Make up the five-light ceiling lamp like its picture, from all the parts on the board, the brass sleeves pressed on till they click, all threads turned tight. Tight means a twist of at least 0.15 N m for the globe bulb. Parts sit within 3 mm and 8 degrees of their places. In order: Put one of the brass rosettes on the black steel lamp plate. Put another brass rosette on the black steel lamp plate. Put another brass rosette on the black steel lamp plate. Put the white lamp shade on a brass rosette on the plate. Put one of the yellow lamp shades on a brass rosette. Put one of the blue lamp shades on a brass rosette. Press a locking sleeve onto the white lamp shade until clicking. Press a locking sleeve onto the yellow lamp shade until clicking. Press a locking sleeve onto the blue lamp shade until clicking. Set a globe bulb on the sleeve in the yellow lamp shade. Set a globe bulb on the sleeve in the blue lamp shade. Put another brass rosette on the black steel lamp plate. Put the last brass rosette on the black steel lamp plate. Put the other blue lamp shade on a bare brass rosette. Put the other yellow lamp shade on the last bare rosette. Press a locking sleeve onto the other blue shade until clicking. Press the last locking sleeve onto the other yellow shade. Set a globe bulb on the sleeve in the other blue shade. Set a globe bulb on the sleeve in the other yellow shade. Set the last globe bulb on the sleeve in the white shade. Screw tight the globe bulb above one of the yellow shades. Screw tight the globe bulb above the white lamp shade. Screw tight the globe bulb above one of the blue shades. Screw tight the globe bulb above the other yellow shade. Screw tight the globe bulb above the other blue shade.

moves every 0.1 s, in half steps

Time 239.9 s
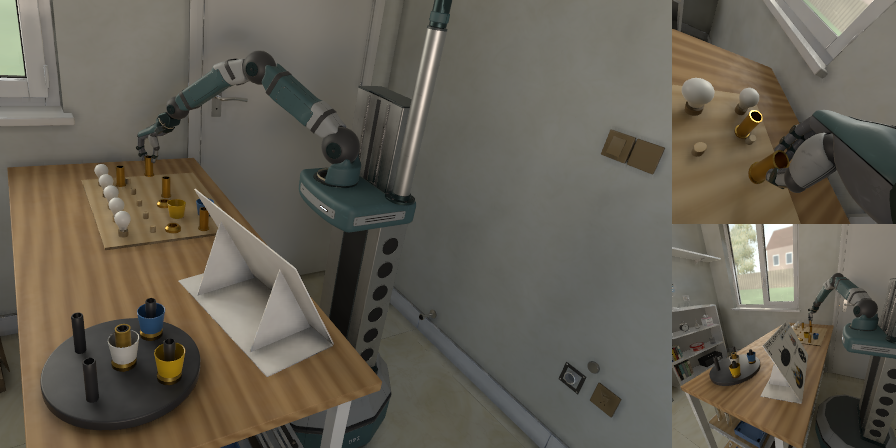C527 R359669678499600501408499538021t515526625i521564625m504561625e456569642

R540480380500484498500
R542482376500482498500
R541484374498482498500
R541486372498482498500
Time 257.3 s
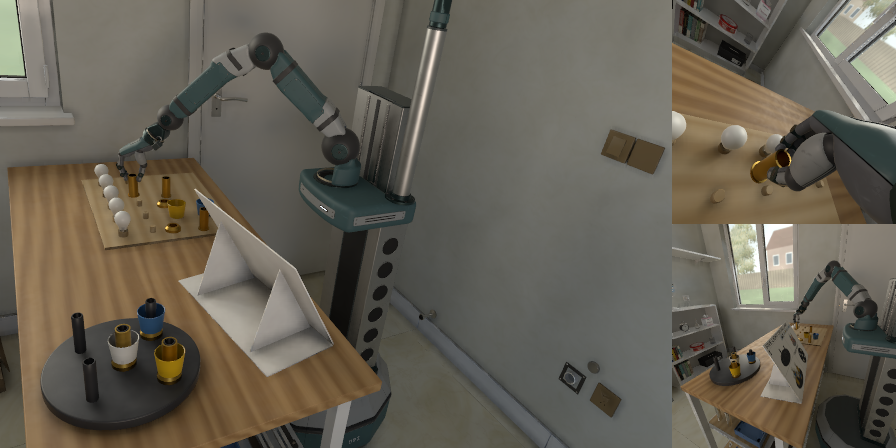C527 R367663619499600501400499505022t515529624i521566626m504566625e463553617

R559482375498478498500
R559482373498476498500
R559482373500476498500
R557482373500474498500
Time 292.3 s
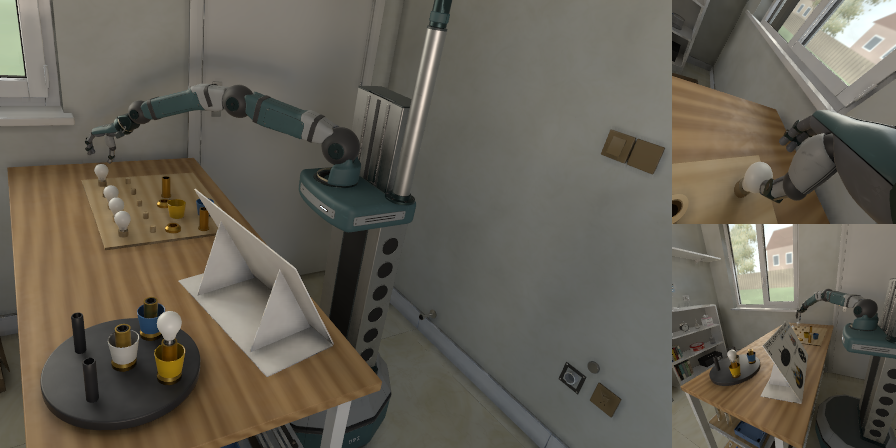C527 R322667665480598505406479526058t515510624i521584625m504583625e442597636

R500526502
R500542502
R500554500
R500546500
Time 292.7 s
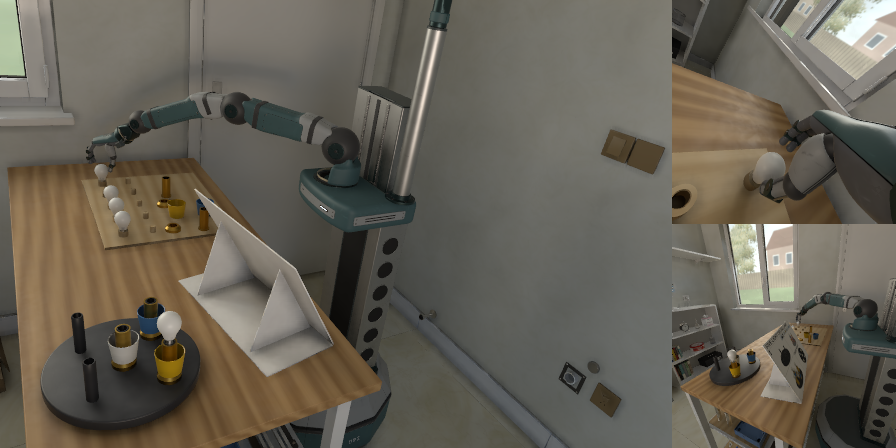C527 R322677666481598505406480526058t515510624i521584625m504583625e441602637

R500532500
R502516500
hold
hold
Rt500505500i500495500m500495500
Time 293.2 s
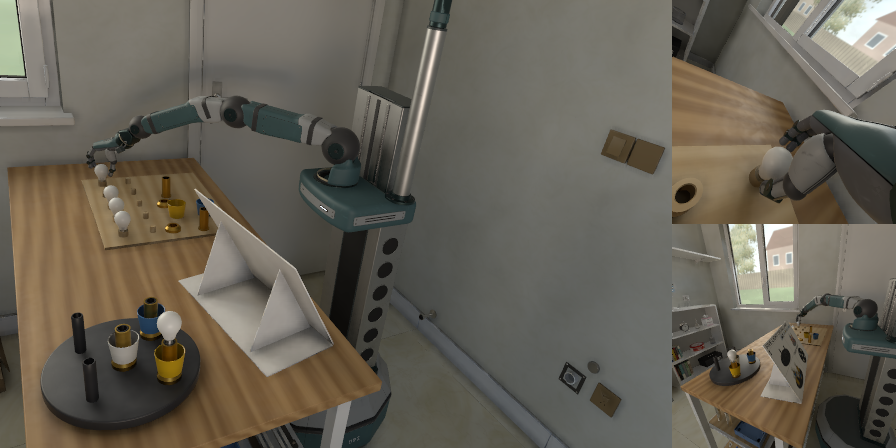C527 R322680666480598505406480526058t515510624i521584625m504583625e441605637

hold
Rt500505500i500495500m500495500
Rt500504500i500495500m500495500
Rt500504500i500495500m500495500
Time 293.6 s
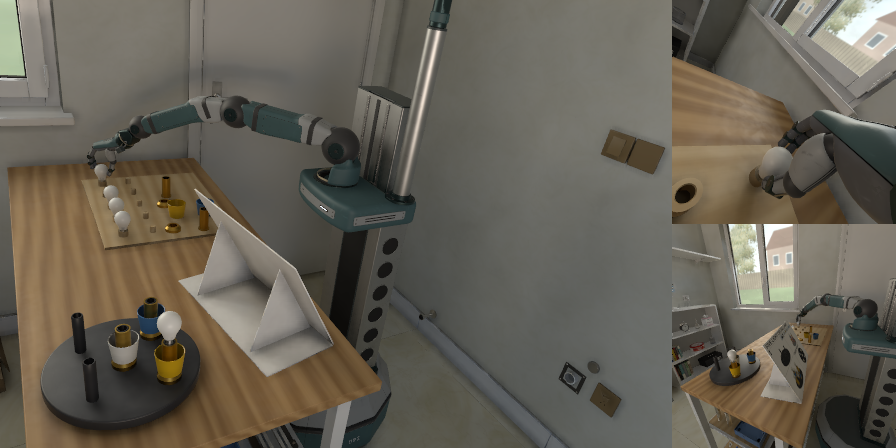C527 R322680666480598505406480526045t516516624i521577626m504576625e441605637

Rt500504500i500495500m500495500
Rt500504500i500495500m500495500
Rt500504500i500494500m500495500
Rt499500500i500499500m500501500
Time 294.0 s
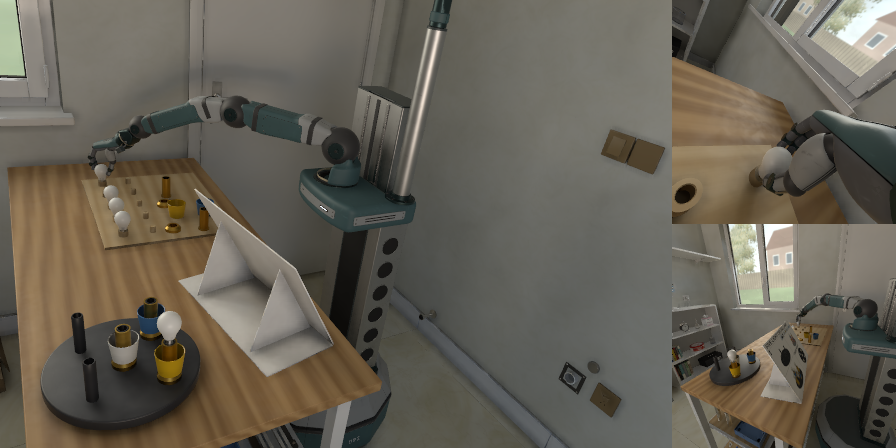C527 R322680666480598505406479526038t516518625i521572626m504571625e441605637

Rt500505499i500497499m500500499
Rt500511498i500495498m500498499
Rt501514497i500492498m500496499
R500494500
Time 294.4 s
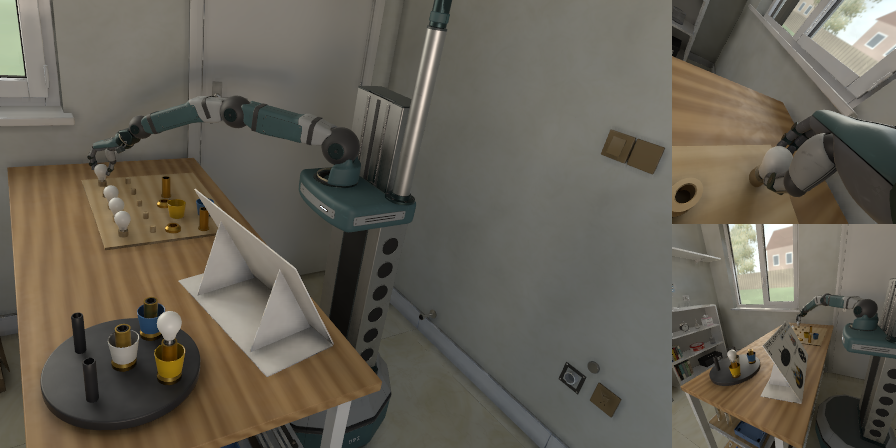C527 R322680666480598505406480526037t515521624i522572625m504572625e441605637

R500480500i499491499m500495499
R505462490502498500500t501512498
R513446475502496500500
R525440451500494500500
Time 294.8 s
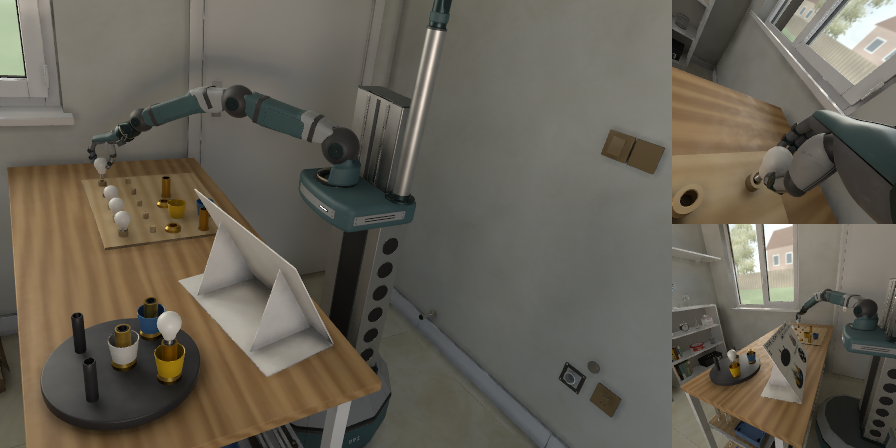C527 R324671662480598506405479524036t515520624i521572626m504572625e442596636

R536444428500492500500
R545454412500490500500
R551460400500488498500
R556464393500486498500
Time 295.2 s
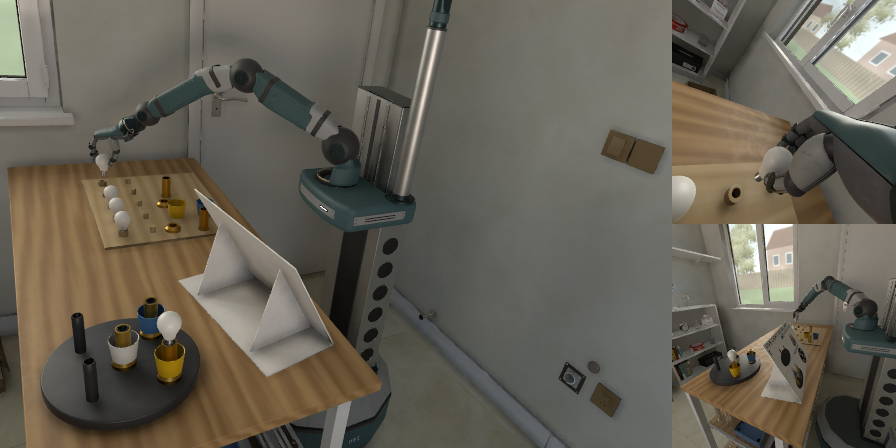C527 R334661643479598504404478516036t515520624i521572626m504571625e448575628

R558468389500486498500
R560472385498484498500
R560476383498484498500
R560480381500482498500
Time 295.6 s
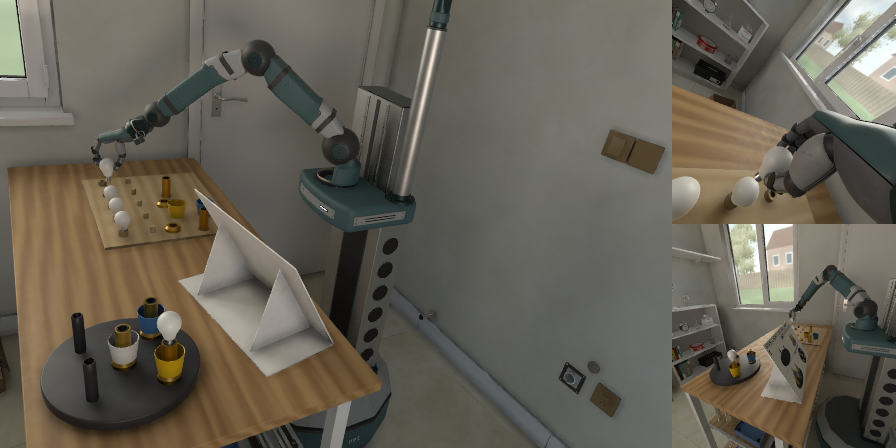C527 R347655620479598501402478505036t515520624i521572626m504571625e457560619

R560484383500480498500
R562486383500480498500
R562486381498480498500
R562488379498480498500
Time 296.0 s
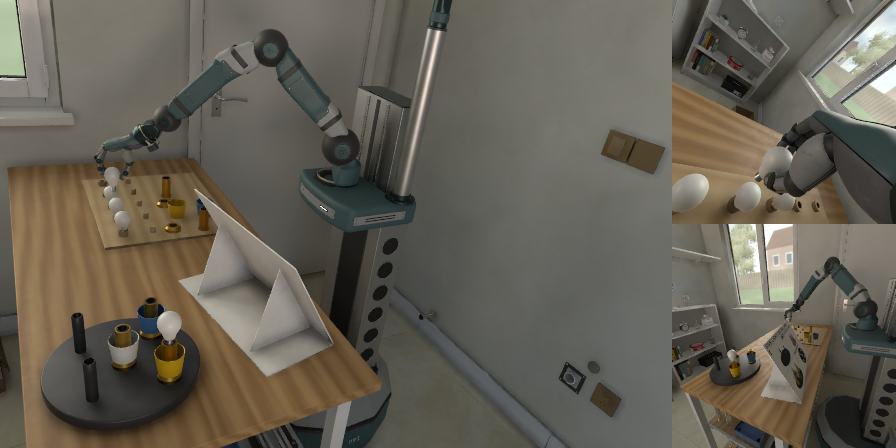C527 R361652596479598499403479491036t515520624i521572626m504571625e465551610

R562490381500478498500
R562490381500478500500
R562490381498478500500
R564492379498476498500
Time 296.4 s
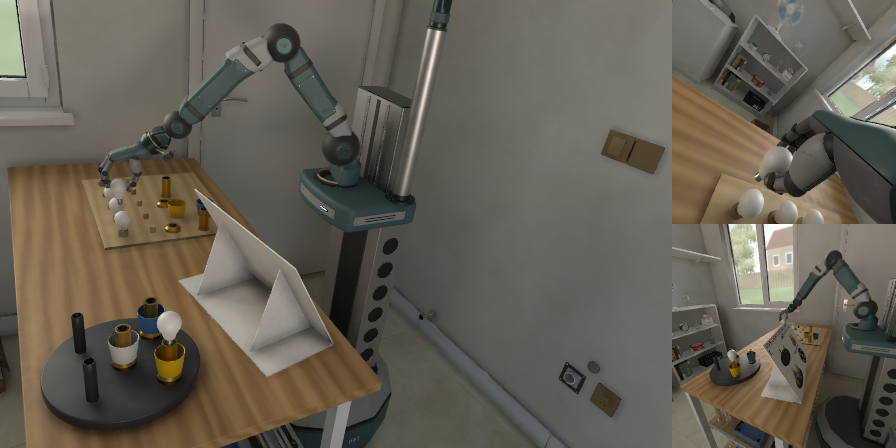C527 R374650572479598495406479475036t515520624i521572626m504571625e473545602

R564494379500476498500
R562494381500476500500
R562494379498476500500
R564494379498476498500
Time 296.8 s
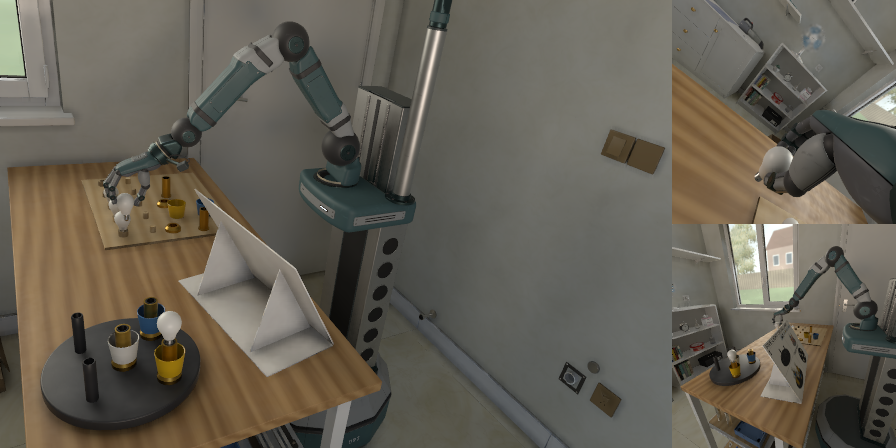C527 R388649548481598491411479459036t515520624i521572626m504571625e479543595

R566494379500474498500
R564494379500474500500
R564492379498474500500
R564492379498476500500
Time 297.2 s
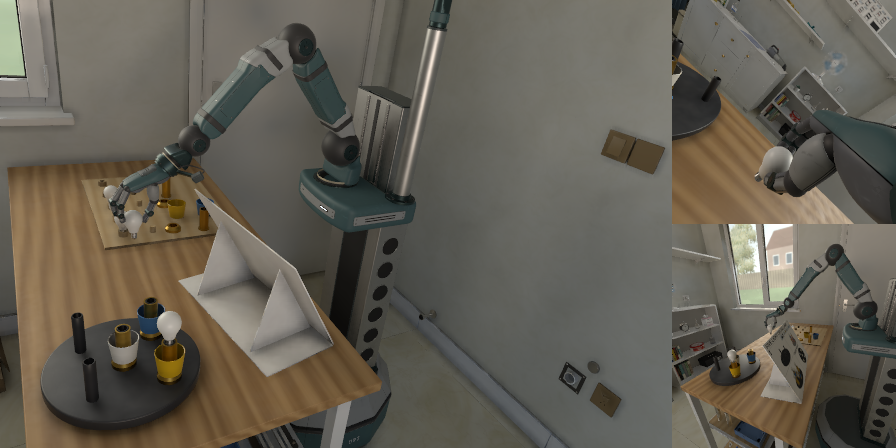C527 R402647523483598488421479443036t515520624i521572626m504571625e484543588

R564492379498476500500
R564492379500476498500
R564492383500476498500
R562492385498478500500
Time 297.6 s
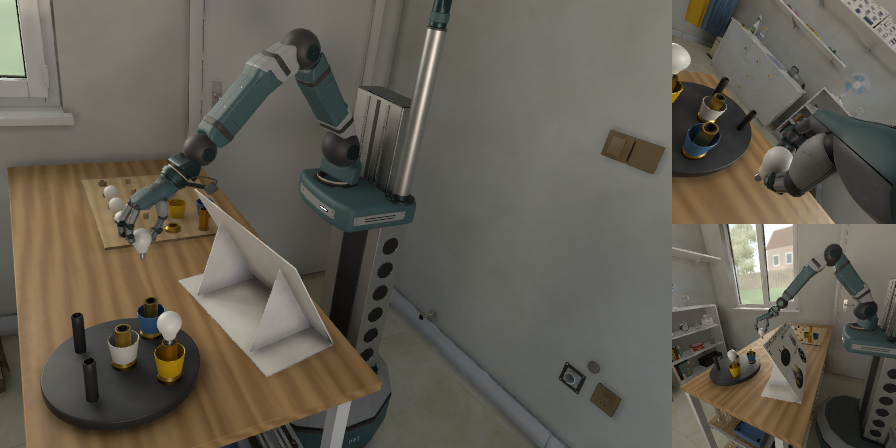C527 R415646499485598486432480430036t515520624i521572626m504571625e487544579

R558490391498480500500
R551492400500482500500
R547492410500484500500
R538498428498488500500
